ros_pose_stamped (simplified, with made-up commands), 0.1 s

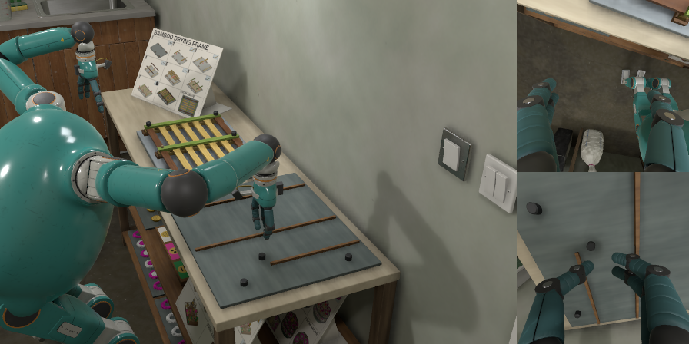R 408 -424 86, 2 4 -100, 33 94 4, 25, tips 0 -22 145, 12 21 146, -12 21 146. L 290 404 190, 0 0 -100, 0 -100 0, 126, tips 0 75 145, 12 -74 147, -12 -74 147. Base. Camera -343 -1458 958, 51 71 -48, 82 -58 0
right_pose: {position: {x: 0.4081, y: -0.4245, z: 0.0862}, orientation: {x: 0.169, y: 0.985, z: 0.020, w: 0.006}}
right_gripper: {position: 0.0255}
right_thumb: {thumb_x: 0.0000, thumb_y: -0.0220, thumb_z: 0.1451}
right_index: {index_x: 0.0115, index_y: 0.0207, index_z: 0.1461}
right_middle: {middle_x: -0.0115, middle_y: 0.0205, middle_z: 0.1462}
left_pose: {position: {x: 0.2904, y: 0.4040, z: 0.1905}, orientation: {x: -1.000, y: 0.000, z: 0.000, w: 0.001}}
left_gripper: {position: 0.1261}
left_thumb: {thumb_x: 0.0000, thumb_y: 0.0751, thumb_z: 0.1454}
left_index: {index_x: 0.0115, index_y: -0.0740, index_z: 0.1466}
left_middle: {middle_x: -0.0115, middle_y: -0.0740, middle_z: 0.1466}
base: {forward: 0.0000, left: 0.0000, turn_left: 0.000}

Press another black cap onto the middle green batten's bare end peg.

right_pose: {position: {x: 0.3913, y: -0.4414, z: 0.0628}, orientation: {x: 0.176, y: 0.984, z: 0.023, w: 0.002}}
right_gripper: {position: 0.0256}
right_thumb: {thumb_x: 0.0000, thumb_y: -0.0212, thumb_z: 0.1451}
right_index: {index_x: 0.0115, index_y: 0.0206, index_z: 0.1463}
right_middle: {middle_x: -0.0115, middle_y: 0.0213, middle_z: 0.1462}
left_pose: {position: {x: 0.2906, y: 0.4040, z: 0.1904}, orientation: {x: -1.000, y: 0.000, z: 0.000, w: 0.002}}
base: {forward: 0.0000, left: 0.0002, turn_left: 0.000}
